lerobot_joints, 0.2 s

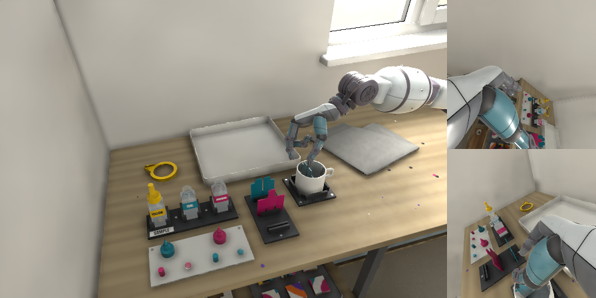R joints -17 89 75 117 97 -51 66, 715 -396 137, 18 71 -68, 93 -34 -11, 17, tips 21 32 153, 23 84 155, 9 53 91. L joints 105 70 -12 134 89 -73 133, 618 212 356, 35 -92 -18, -82 -39 43, 119, tips 21 13 152, 30 -130 154, 6 -130 154. Torso joints 150. Base. Camera 821 304 670, 14 -79 -59, -99 -13 -6
{"right_j1.pos": -16.8, "right_j2.pos": 89.3, "right_j3.pos": 75.3, "right_j4.pos": 117.1, "right_j5.pos": 96.7, "right_j6.pos": -51.4, "right_j7.pos": 66.3, "right_grip.pos": 14, "right_thumb_x.pos": 21.0, "right_thumb_y.pos": 31.7, "right_thumb_z.pos": 152.9, "right_index_x.pos": 22.6, "right_index_y.pos": 84.2, "right_index_z.pos": 154.7, "right_middle_x.pos": 8.9, "right_middle_y.pos": 53.3, "right_middle_z.pos": 91.5, "left_j1.pos": 104.8, "left_j2.pos": 70.3, "left_j3.pos": -12.4, "left_j4.pos": 133.9, "left_j5.pos": 88.5, "left_j6.pos": -73.4, "left_j7.pos": 132.8, "left_grip.pos": 100, "left_thumb_x.pos": 21.3, "left_thumb_y.pos": 13.5, "left_thumb_z.pos": 151.9, "left_index_x.pos": 29.9, "left_index_y.pos": -129.6, "left_index_z.pos": 153.6, "left_middle_x.pos": 5.8, "left_middle_y.pos": -130.1, "left_middle_z.pos": 154.5, "t1.pos": 149.5, "forward.pos": 0.0, "left.pos": 0.0, "turn_left.pos": 0.0}

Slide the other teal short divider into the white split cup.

{"right_j1.pos": -15.8, "right_j2.pos": 89.8, "right_j3.pos": 75.5, "right_j4.pos": 121.1, "right_j5.pos": 84.9, "right_j6.pos": -53.7, "right_j7.pos": 83.7, "right_grip.pos": 14, "right_thumb_x.pos": 21.2, "right_thumb_y.pos": 31.5, "right_thumb_z.pos": 152.9, "right_index_x.pos": 22.9, "right_index_y.pos": 83.6, "right_index_z.pos": 154.8, "right_middle_x.pos": 8.8, "right_middle_y.pos": 53.3, "right_middle_z.pos": 91.6, "left_j1.pos": 104.8, "left_j2.pos": 70.3, "left_j3.pos": -12.4, "left_j4.pos": 133.9, "left_j5.pos": 88.5, "left_j6.pos": -73.4, "left_j7.pos": 132.9, "left_grip.pos": 100, "left_thumb_x.pos": 21.3, "left_thumb_y.pos": 13.5, "left_thumb_z.pos": 151.9, "left_index_x.pos": 29.9, "left_index_y.pos": -129.6, "left_index_z.pos": 153.6, "left_middle_x.pos": 5.8, "left_middle_y.pos": -130.1, "left_middle_z.pos": 154.5, "t1.pos": 149.5, "forward.pos": 0.1, "left.pos": -0.2, "turn_left.pos": 0.0}
